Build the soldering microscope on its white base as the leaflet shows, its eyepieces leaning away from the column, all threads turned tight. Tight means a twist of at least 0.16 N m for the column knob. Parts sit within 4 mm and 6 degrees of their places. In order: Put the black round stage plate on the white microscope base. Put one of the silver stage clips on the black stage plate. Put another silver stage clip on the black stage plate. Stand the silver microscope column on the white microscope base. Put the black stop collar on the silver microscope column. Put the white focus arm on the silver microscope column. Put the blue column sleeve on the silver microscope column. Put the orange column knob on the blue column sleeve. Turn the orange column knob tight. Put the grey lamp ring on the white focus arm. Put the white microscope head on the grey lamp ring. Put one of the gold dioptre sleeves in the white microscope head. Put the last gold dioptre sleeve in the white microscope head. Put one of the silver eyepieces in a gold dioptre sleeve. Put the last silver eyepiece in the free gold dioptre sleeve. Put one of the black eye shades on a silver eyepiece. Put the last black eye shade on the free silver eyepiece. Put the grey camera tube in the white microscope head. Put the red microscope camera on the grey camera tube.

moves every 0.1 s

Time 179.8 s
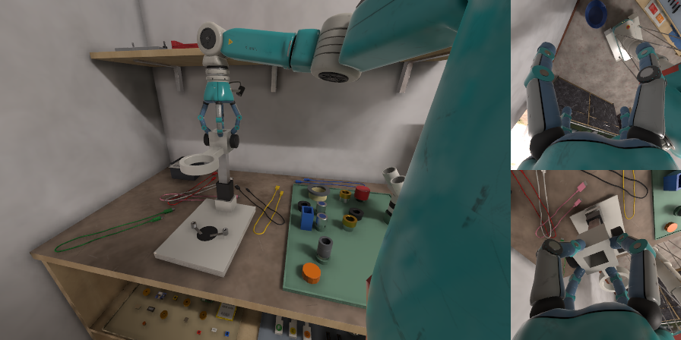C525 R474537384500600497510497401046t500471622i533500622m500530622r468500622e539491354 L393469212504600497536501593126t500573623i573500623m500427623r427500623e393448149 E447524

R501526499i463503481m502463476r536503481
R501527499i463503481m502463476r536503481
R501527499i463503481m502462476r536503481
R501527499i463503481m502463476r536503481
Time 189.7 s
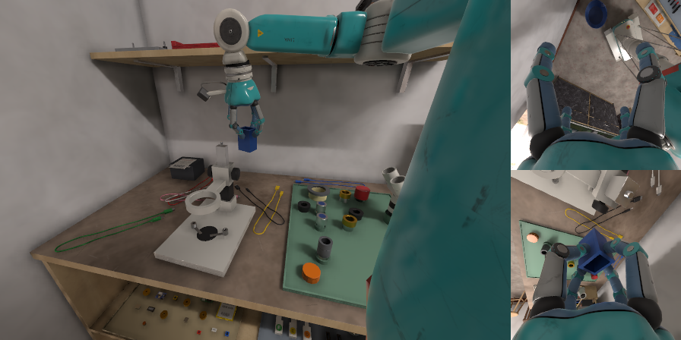C525 R491532375510597520553478582028t500480623i523500622m500521622r475500623e557484354 L393469212504600498536501593126t500573623i573500623m500427623r427500623e392448149 E447524

R464480515503480498500i480501490r520501491
R471485514502484499500i480501490r520501491
R478490512502488499500i480502490r520502491
R484496509502491499500i480502490r520502491
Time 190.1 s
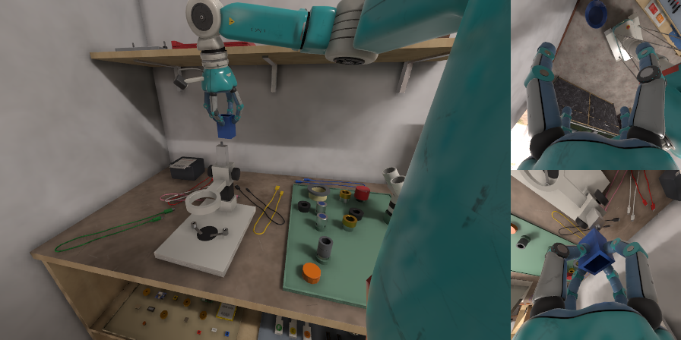C525 R477526382507597525531474591028t500480623i523500622m500521622r475500623e544483355 L393469212504600498536501593126t500573623i573500623m500427623r427500623e393448149 E447524

R489502506501494500500i479502491m500485494r520502491
R495508503i479502490r520502491
R499512501501499500500i479502490r520502491
R501508500i479502490r520502491
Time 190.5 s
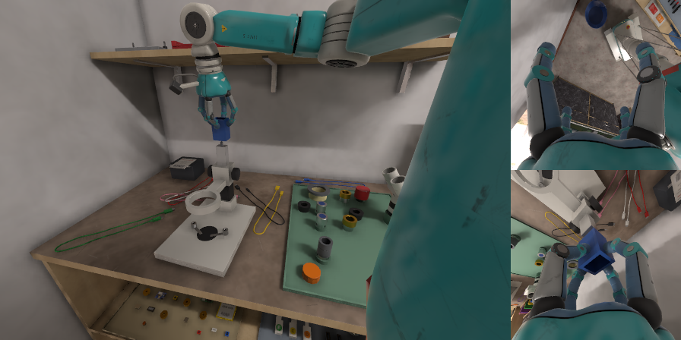C525 R474529384507596526526473593028t500480623i523500622m500521622r475500623e541485354 L393469212504600498536501593126t500573623i573500623m500427623r427500623e393448149 E447524

Ri479502490r520502491
R501499499i479502490r520502491
Ri479502490r520502491
Ri479502490r520502491
Ri479502490r520502491
Ri479502490r520502491
Ri479502490r520502491
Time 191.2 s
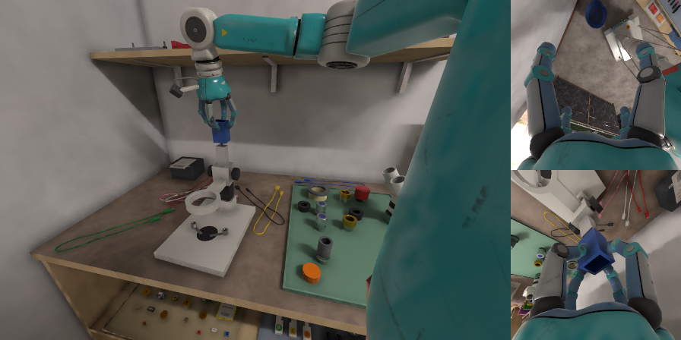C525 R474530384507596527525472593028t500480623i523500622m500521623r475500623e541485355 L393469212504600498536501593126t500573623i573500623m500427623r427500623e392448149 E447524

R502499499i479502490r520503491
Ri479503490r520503491
R501498499i479503490r520503491
Ri479503490r520503491
R500499500498500501500i479503490r520503491
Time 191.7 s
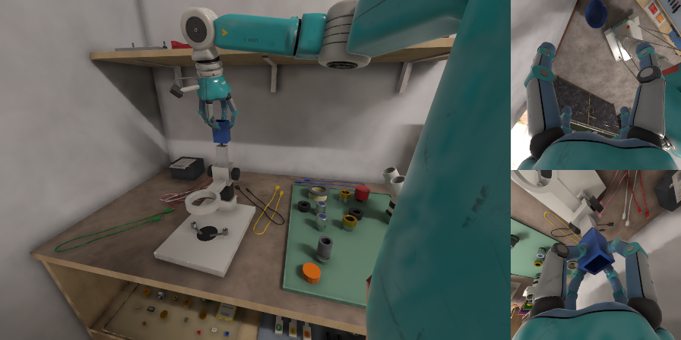C525 R474530383507596527525472593028t500480623i523500622m500521623r475500623e541485355 L393469212504600497536501593126t500573623i573500623m500427623r427500623e392448149 E447524

R500501501496500501500i479503490r520503491
R501502501495500501500i479503489r520503491
R500502500495500501500i479503489r520503491
R500502500i479503489r520503491
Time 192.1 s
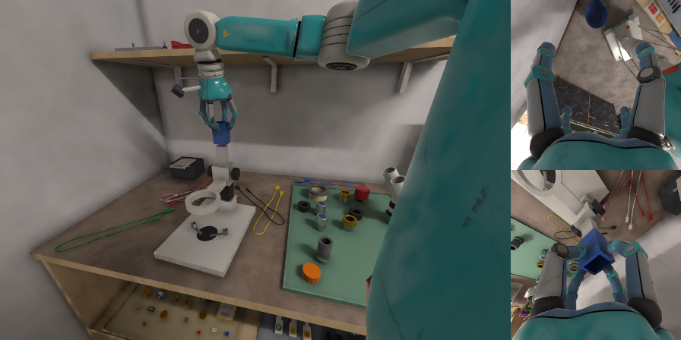C525 R474531384505598520526479594028t500480623i523500622m500521623r475500623e541486354 L393469212504600497536501593126t500573623i573500623m500427623r427500623e392448149 E447524

R500503500499500501500i479503490r521503491
R501503499i479503490r521503491
R501503499t500513494i479503489r521503490
R501503500500500500500i479503489r521503490
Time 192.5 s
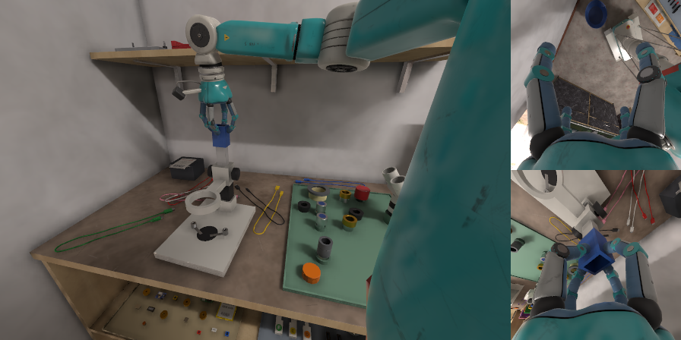C525 R474533384504598519526480595028t500480623i523500622m500521623r475500623e541486354 L393469212504600497536501593126t500573623i573500623m500427623r427500623e392448149 E447524

R501503499i479503489r521503490
R501502499i479503489r521503491
Ri479503489r521503490
Ri479503489r521503490
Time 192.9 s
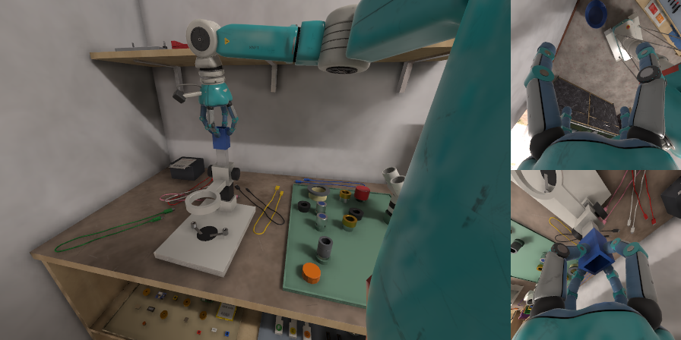C525 R474535384504598519526480595028t500480623i523500622m500521622r475500623e541487354 L393469212504600498536501593126t500573623i573500623m500427623r427500623e392448149 E447524

Ri479503489r521503490
Ri479503489r521504490
R501504500i479503489r521504490
R501514500i479503489r521504490
R500522499i479504489r521504490
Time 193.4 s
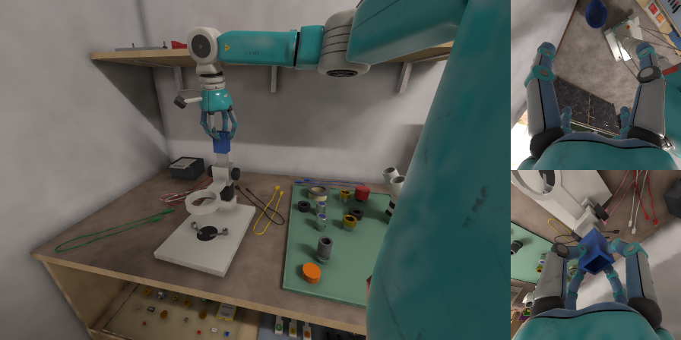C525 R474539384504598519526480595028t500480623i523500622m500521622r475500623e541488354 L393469212504600498536501593126t500573623i573500623m500427623r427500623e392448149 E447524

R500523499i479504489r521504490
R501520499i478504489r521504490
R501515499i478504489r521504490
R501509499t500507497i489502495m500492497r511502496
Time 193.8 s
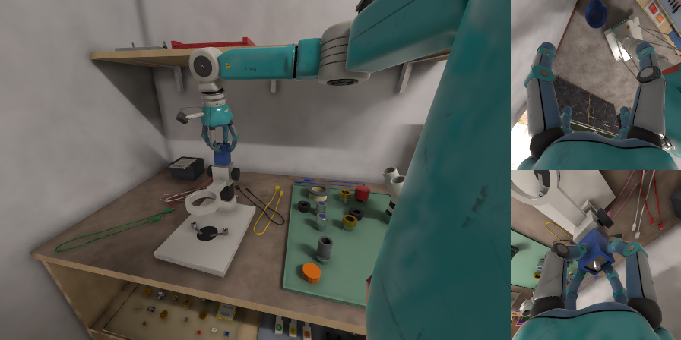C525 R474547384505598519526480595028t500480623i523500622m500521622r475500623e541492354 L393469212504600498536501593126t500573623i573500623m500427623r427500623e392448149 E447524

Rt500499500i499500500m500499500r501500500
R501499500t500498500i501500500m500501500r499500500
Rt500498500i502500500m500503500r497500500
Rt500497500i503500500m500504500r496500500
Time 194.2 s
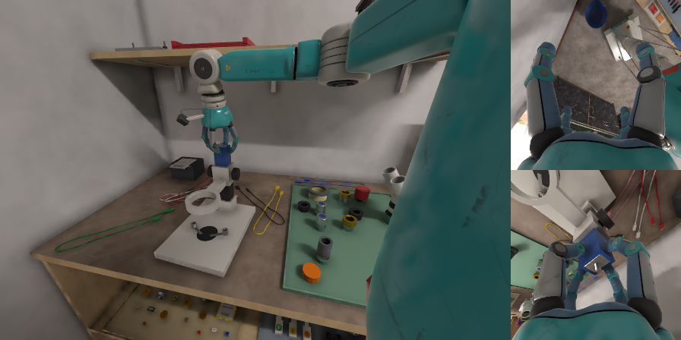C525 R474548384505598519526480595033t500478623i526500622m500523623r473500623e541493354 L393469212504600498536501593126t500573623i573500623m500427623r427500623e392448149 E447524

Rt500492500i506500500m500507500r493500500
Ri507500500r496500500
Ri503500500r499500500
Rt500498500
Rm500501500
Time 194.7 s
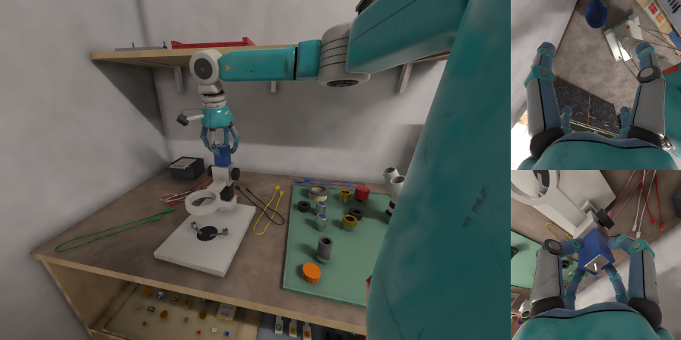C525 R474548384504598519526480595047t500470623i531500623m500530623r469500623e541493354 L393469212504600498536501593126t500573623i573500623m500427623r427500623e392448149 E447524

Rm500501500
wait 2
R501487499
R501476499t500498500i502500501m500502500r498500500
R502472497
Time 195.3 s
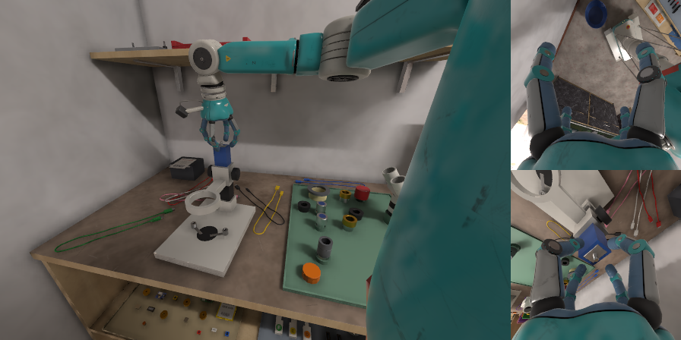C525 R474542384504598519526480595049t500469623i532500623m500531623r469500623e541491354 L393469212504600497536501593126t500573623i573500623m500427623r427500623e392448149 E447524

R505477492499498500500t500498500
R512486484498496499500i501500500
R519496475497493499500
R527508465496491499500
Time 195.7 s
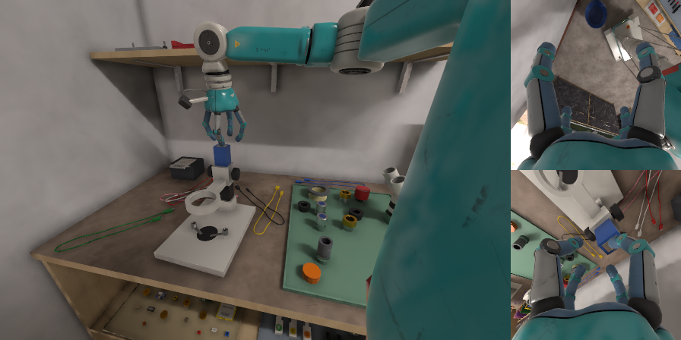C525 R480538375504599516518483597052t500467623i533500623m500532623r467500623e548487355 L393470212504600497536501593126t500573623i573500623m500427623r427500623e393448149 E447524

R532517458496491499500
R534524455496491499500
R533528456496491500500
R533531458496490500500
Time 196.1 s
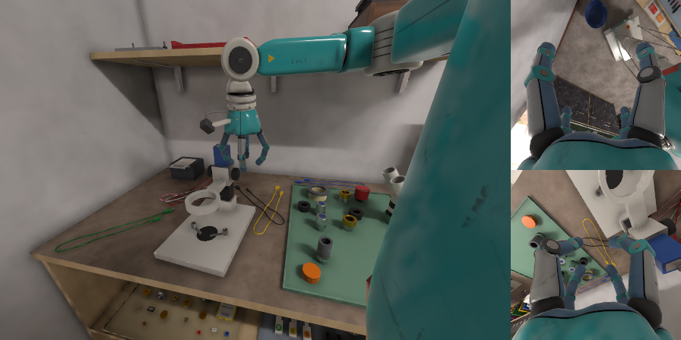C525 R494549356503599512504488599052t500467623i533500623m500532623r467500623e563488353 L393469212504600497536501593126t500573623i573500623m500427623r427500623e392448149 E447524

R534531460495490499500
R535532462495489499500
R535534463496489500500
R536535466496491501500
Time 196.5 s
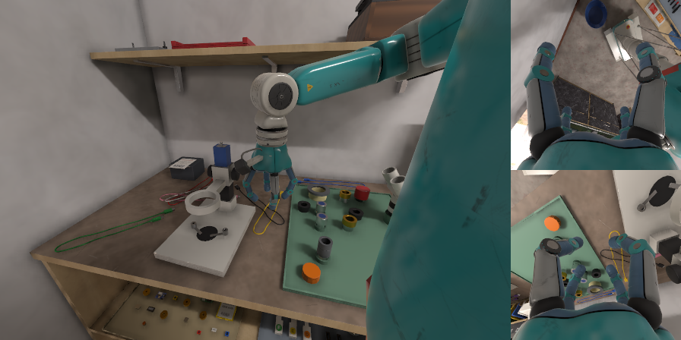C525 R509564340502600506488494599052t500467623i533500623m500532623r467500623e574489350 L393469212504600497536501593126t500573623i573500623m500427623r427500623e392448149 E447524

R537536467496492500500
R536536470497492500500
R534535473497492501500
R530531477497493501500
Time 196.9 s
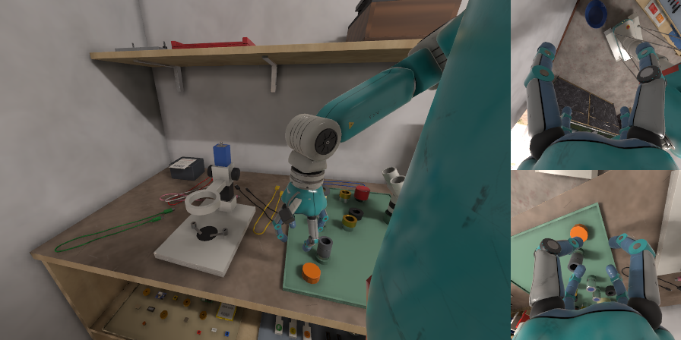C525 R522579329501600502478498597052t500467623i533500623m500532623r467500623e584492346 L393469212504600497536501593126t500573623i573500623m500427623r427500623e392448149 E447524

R524526482498495500500
R515520489499497500500
R507515495
R503508498
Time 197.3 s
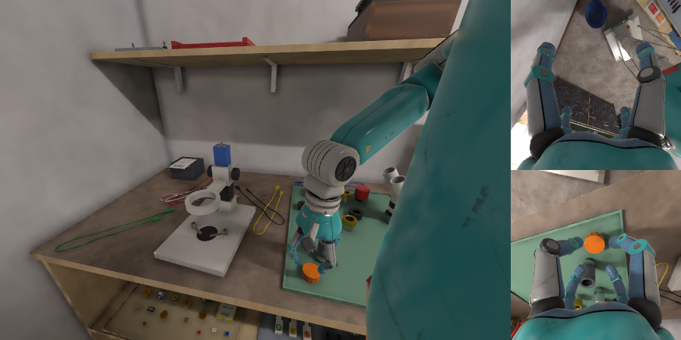C525 R529588323500600500472500596052t500467623i533500623m500532623r467500623e587496343 L393469212504600498536501593126t500573623i573500623m500427623r427500623e392448149 E447524

hold
hold
R500499500
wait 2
R500499500
R499499500
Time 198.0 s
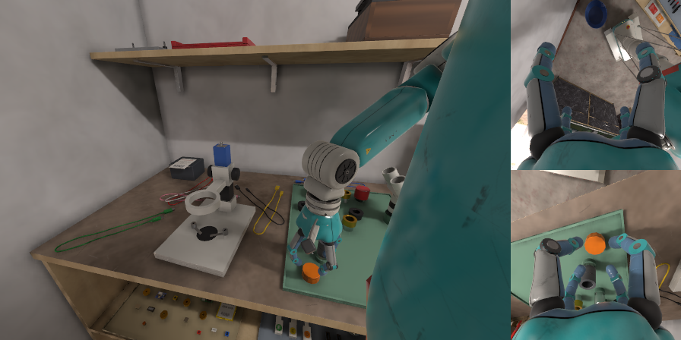C525 R529589323501600500473500596052t500467623i533500623m500532623r467500623e587497343 L393469212504600498536501593126t500573623i573500623m500427623r427500623e392448149 E447524

hold
R500499500
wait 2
R503507501
R504515502501499500500
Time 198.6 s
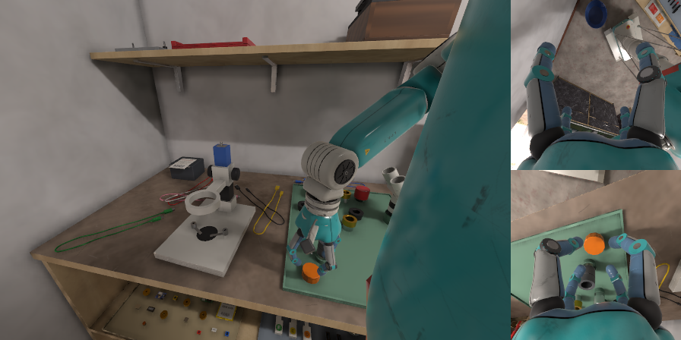C525 R529591324501600500473500596052t500467623i533500623m500532623r467500623e587498343 L393469212504600498536501593126t500573623i573500623m500427623r427500623e392448149 E447524

R503519501
R501519501
R501517500
R501514500t500504500i496500500m500496500r504500500
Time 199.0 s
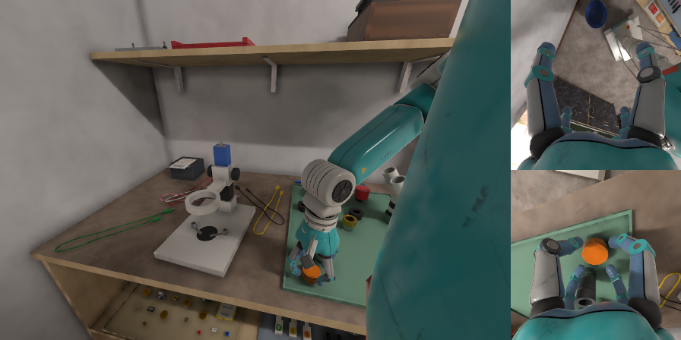C525 R530598324501600501472499596052t500467623i533500623m500532623r467500623e586504342 L393469212504600498536501593126t500573623i573500623m500427623r427500623e392448149 E447524

R501508500t500505500i495500500m500495500r505500500
Rt500505500i495500500
Rt500505500i495500500m500495500r505500500
Rt500505500i495500500m500495500r505500500
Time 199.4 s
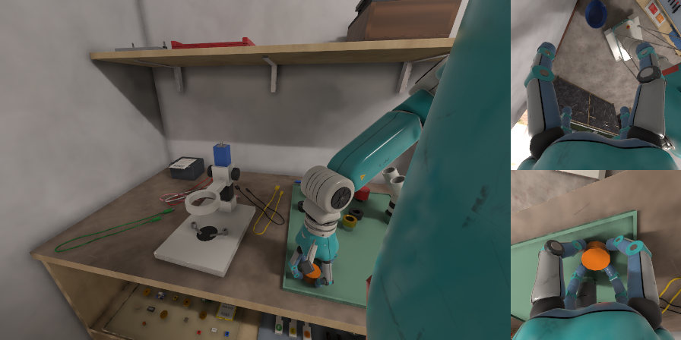C525 R530601324501600501472499596041t500473623i528500623m500527623r472500623e586505341 L393469212504600498536501593126t500573623i573500623m500427623r427500623e392448149 E447524

Rt500505500i495500500m500495500r505500500
Rt500501500i495500500m500495500r505500500
Rt500501500i498500500m500499500r501500500
Rt500508497i489500496m500490496r509500496
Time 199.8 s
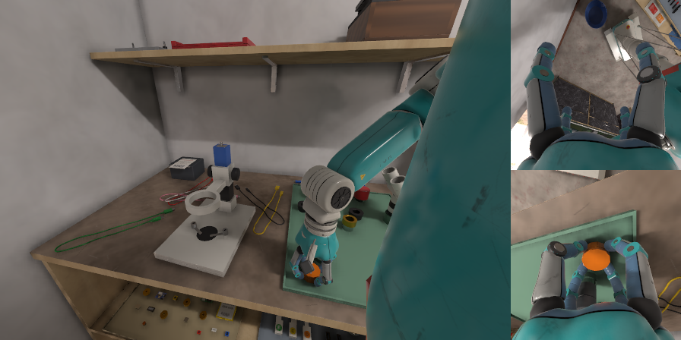C525 R530601324501600501472499596037t500475624i525500624m500525624r475500624e586505342 L393469212504600498536501593126t500573623i573500623m500427623r427500623e392448149 E447524

R500499499t500515494i480500491m500481492r518500492
R500497499t500518491i474500486m500475487r524500487
R498487499i475500487r523500488
R494474499500499500500
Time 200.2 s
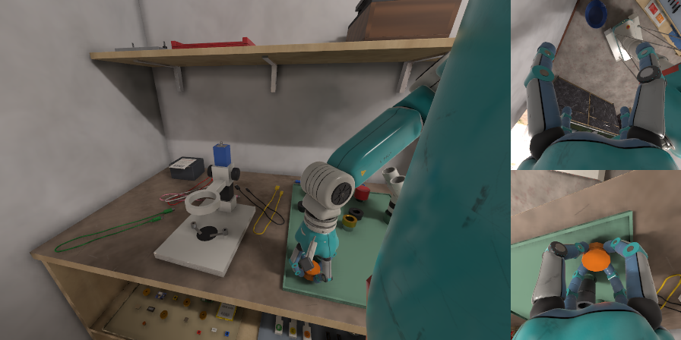C525 R530599324500600501472499596033t500477623i524500623m500523623r477500622e586504342 L393469212504600497536501593126t500573623i573500623m500427623r427500623e392448149 E447524

R484465501500496500500t500512495i483500492m500483492r516500493
R474461505500493500500
R467458515500492500500
R465455525500492499500t500512495
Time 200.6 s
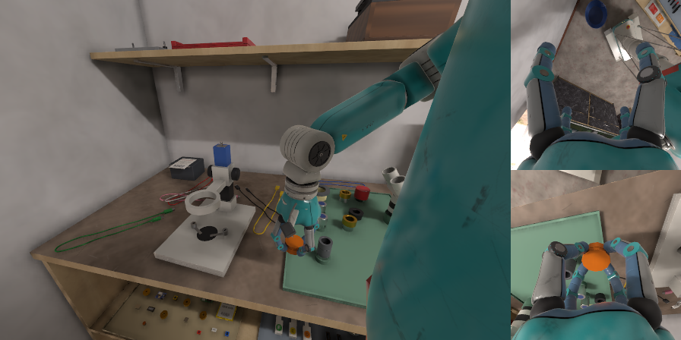C525 R519583327500600501464499593033t500477623i524500623m500524623r477500622e581497346 L393469212504600498536501593126t500573623i573500623m500427623r427500623e392448149 E447524

R464455531500492499500
R464456534500493500500
R465457535500493500500
R465457537500492500500
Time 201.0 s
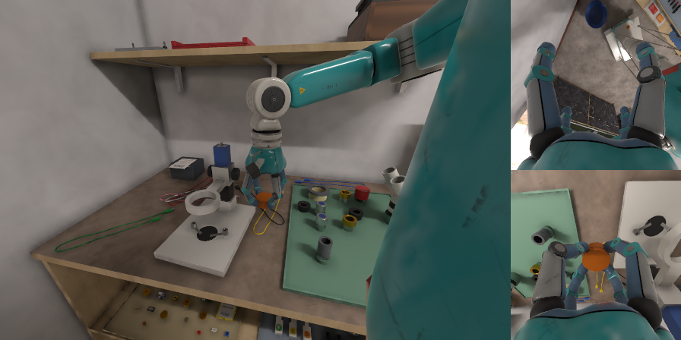C525 R504564342501600501454500589033t500477623i524500623m500524623r477500622e572490350 L393469212504600498536501593126t500573623i573500623m500427623r427500623e392448149 E447524

R465458538500492500500
R465459539500493500500
R466461542501492500500
R467464544501491501500
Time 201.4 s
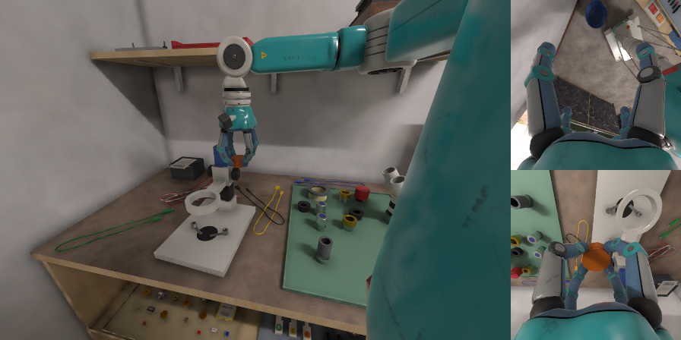C525 R487545362501600500442500581033t500477623i524500623m500524623r477500622e560488354 L393469212504600498536501593126t500573623i573500623m500427623r427500623e392448149 E447524

R469468545501491501500
R473473543501492500500i481500492m500482492r517500493
R479481538501493500500t500514493i479500490m500480490r519500491
R484488531501494500500t500516493i477500489m500477489r522500490
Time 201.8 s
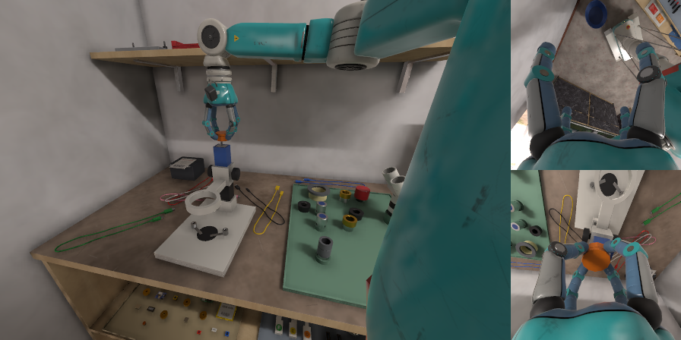C525 R477536377500600500434500575033t500477623i524500623m500524623r477500622e545486355 L393470212504600498536501593126t500573623i573500623m500427623r427500623e393448149 E447524

R491497521501496500500t500517492i476500488m500476488r523500489
R496503512501498500500t500514493i479500490m500480490r519500491
R499504505t500513495i481500492m500482492r517500493
Rt500512495i483500492m500483493r515500493
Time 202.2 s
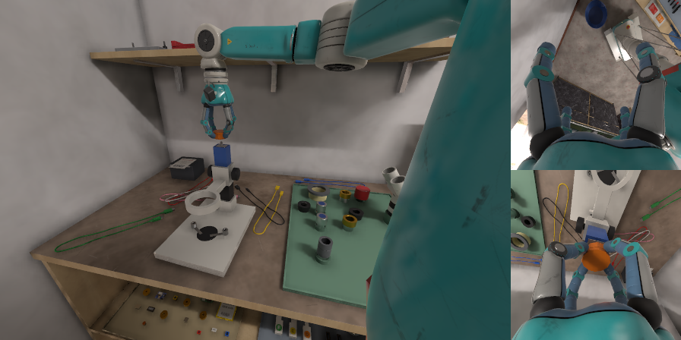C525 R474536384501600501431500572033t500477623i524500623m500523623r477500622e540486354 L393469212504600498536501593126t500573623i573500623m500427623r427500623e392448149 E447524

hold
Rr516500493
hold
hold
hold
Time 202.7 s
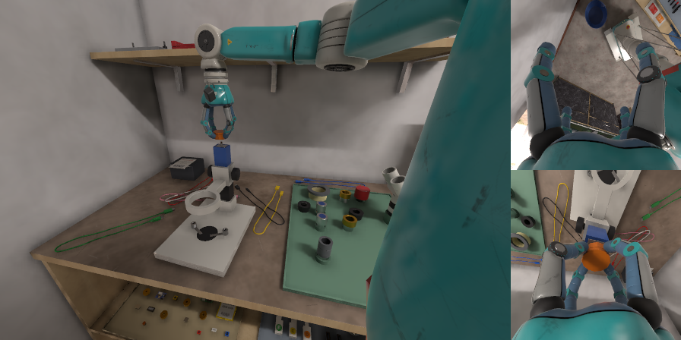C525 R474536384501600501431500572034t500477623i524500623m500524623r477500622e540486354 L393469212504600497536501593126t500573623i573500623m500427623r427500623e392448149 E447524

R501498499
hold
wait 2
R501500500
R501502499500500499500
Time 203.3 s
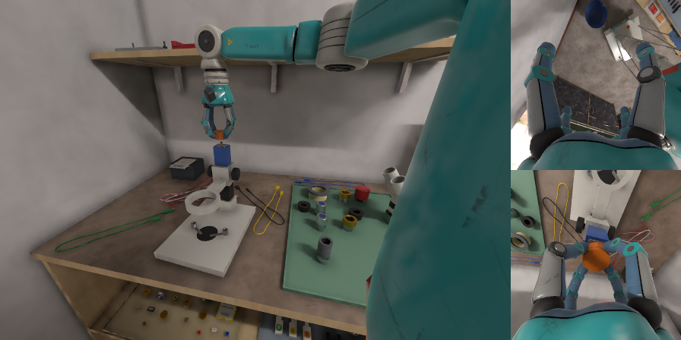C525 R474537384501600501431500572034t500477623i524500623m500524623r477500622e540486354 L393469212504600497536501593126t500573623i573500623m500427623r427500623e392448149 E447524

R501504499
R501504499
R501504500
R501503499
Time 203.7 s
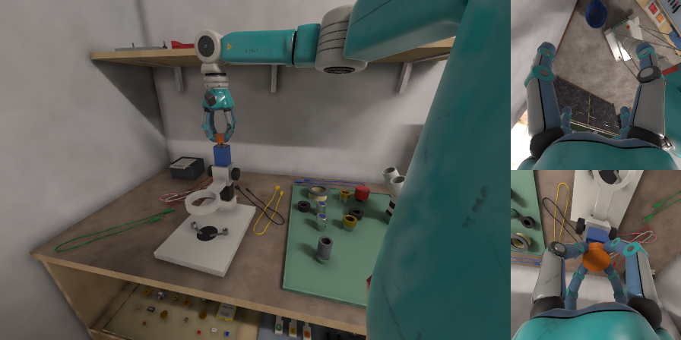C525 R474539384502600501431500572034t500477623i524500623m500524623r477500622e540487354 L393469212504600497536501593126t500573623i573500623m500427623r427500623e392448149 E447524

R501503499
R501503499
R501503500
R501503500
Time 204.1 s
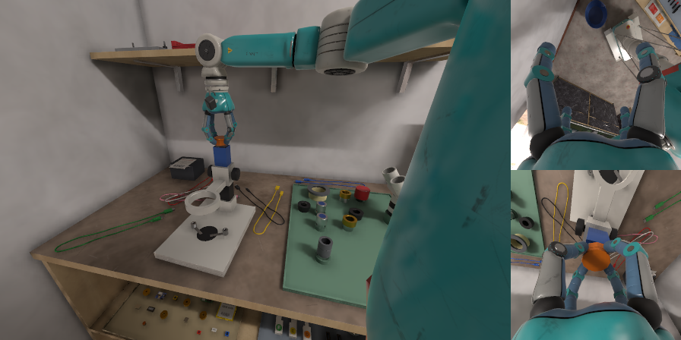C525 R474541384501600501431500572034t500477623i524500623m500524623r477500622e540488354 L393469212504600498536501593126t500573623i573500623m500427623r427500623e392448149 E447524

hold
hold
R501500499500513500500i483500493
R501500499500529500500
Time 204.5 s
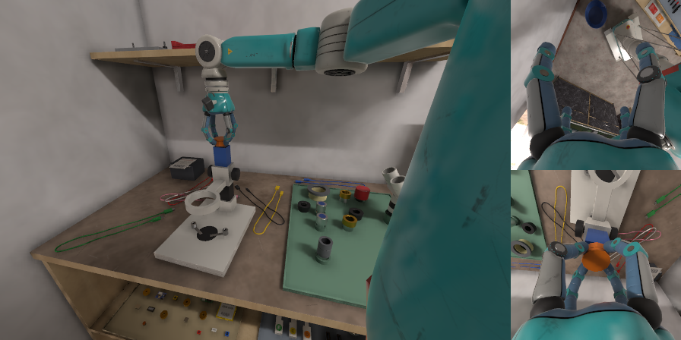C525 R474541384501600501436500577034t500477623i524500623m500524623r477500622e540488354 L393469212504600498536501593126t500573623i573500623m500427623r427500623e392448149 E447524

R501500499500542500500t500513494i482500492m500482492r517500493
R501500499500550501500t500515493i479500490m500480490r519500491
R500500499500554501500t500516492i477500489m500477489r522500490
R500500500500555500500t500517492i476500488m500476488r523500489
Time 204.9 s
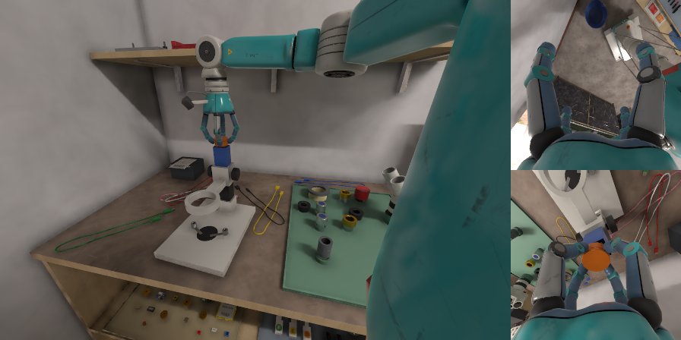C525 R474541384501600501501499600033t500477623i524500623m500523622r477500622e540489354 L393470212504600498536501593126t500573623i573500623m500427623r427500623e392448149 E447524

R500499500500555500500
R500499500501555500500
R501500500501555501500t500514494i480499491m500480491r519499492
R501499499500555501500t500512495i483499493m500483493r516499493
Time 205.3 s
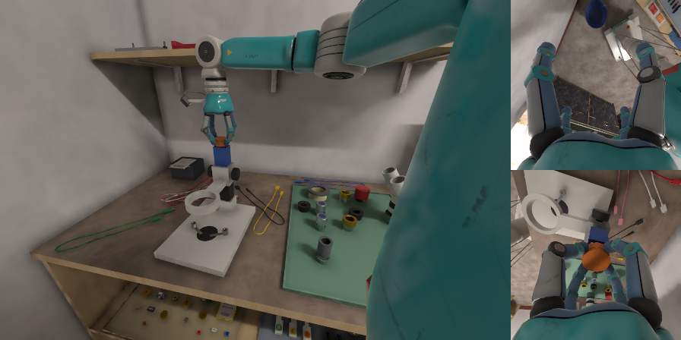C525 R474541384501600501580499560033t500477623i524500623m500523622r477500622e540490354 L393469212504600498536501593126t500573623i573500623m500427623r427500623e392448149 E447524

R501499500500555500500t500514494i481499492m500481492r518499492
R500500500500555500500t500512495i483499493m500483493r516499493
R500500500501555500500t500513494i482499492m500482492r517499492e498506499
R501499500501555500500t500514493i480499491m500479490r519499491
